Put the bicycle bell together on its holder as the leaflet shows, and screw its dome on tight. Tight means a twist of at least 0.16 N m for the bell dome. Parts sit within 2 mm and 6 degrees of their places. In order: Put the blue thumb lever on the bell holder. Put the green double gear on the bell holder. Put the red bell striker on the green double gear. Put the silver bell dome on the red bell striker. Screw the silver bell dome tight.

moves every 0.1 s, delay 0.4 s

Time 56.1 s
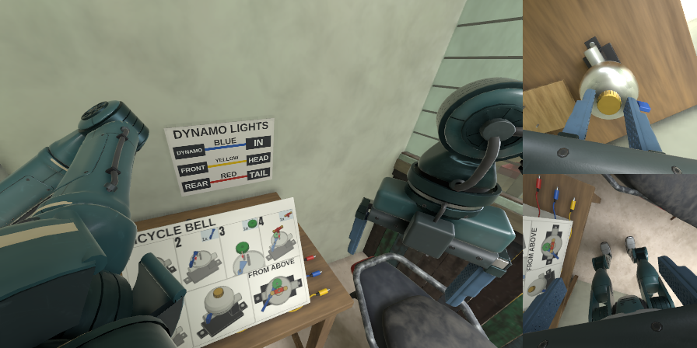C530 R550565293499600500579500438110e606521245 L380615299500600499480499402036e433527339

L500500500500500500464
hold
hold
hold
L501500499499509500500
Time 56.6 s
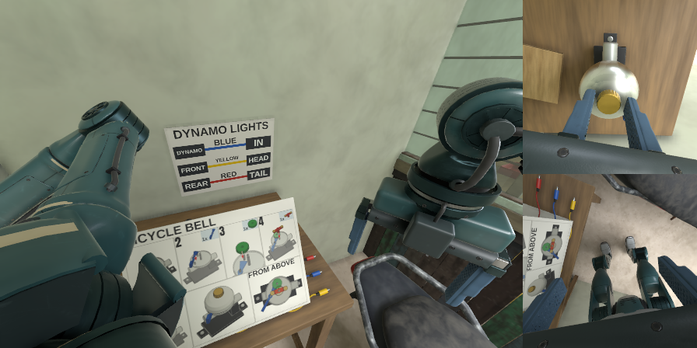C530 R550565293499600500579500438110e606521245 L380615300500600500514500401036e433527339

L500500499499530500500
L500500498499548499500
L500500498499555499500
L500500498500555500500e501502501
L500500499500555500500
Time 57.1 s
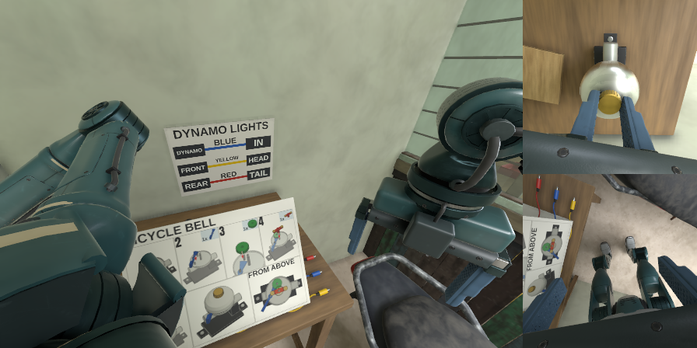C530 R550565293499600500579500438110e606521245 L380615300500600500509500400026e433527339

L500500499499556500500
L499500499499556500500
L499500499499556500500
L499500499499555500500
L499500499500555500500
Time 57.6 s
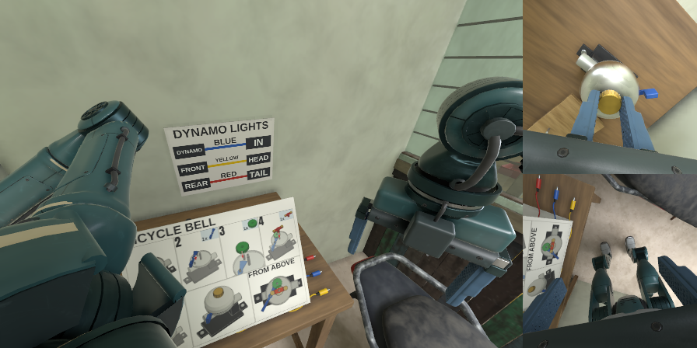C530 R550565293499600500579500438110e606521245 L380615299500600500422500437026e433527339

L499500500500556500500
L500500500500555500500
L500500500500555500500
L500500500499555500500
L500500500499556500500
